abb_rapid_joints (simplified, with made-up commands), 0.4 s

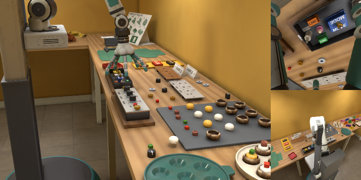R joints 18 28 130 -9 18 -14, 448 -139 102, 6 -7 -100, 99 8 6, 158, tips 0 -103 139, 98 -32 139, 61 84 138, -61 84 138, -98 -32 139. Torso joints 772. Base. Camera 86 -1639 528, 25 91 -32, 96 -27 -1
MoveAbsJ [18.0,28.0,129.7,-9.3,17.8,-13.8], v10, fine, tool0;
g_MoveTo 158.1;
Set_thumb [0.0,-103.3,138.5];
Set_index [97.8,-31.6,138.9];
Set_middle [61.3,84.4,138.3];
Set_ring [-61.0,84.5,138.2];
Set_little [-97.9,-32.1,138.9];
Set_torso [771.5];
Set_base [0.0,0.0,0.0];

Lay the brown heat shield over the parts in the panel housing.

MoveAbsJ [10.3,34.9,115.5,-5.3,27.0,33.0], v300, fine, tool0;
Set_thumb [0.0,-103.2,139.2];
Set_index [97.7,-31.4,138.9];
Set_middle [60.5,83.5,139.0];
Set_ring [-60.2,83.7,138.9];
Set_little [-97.8,-32.3,138.8];
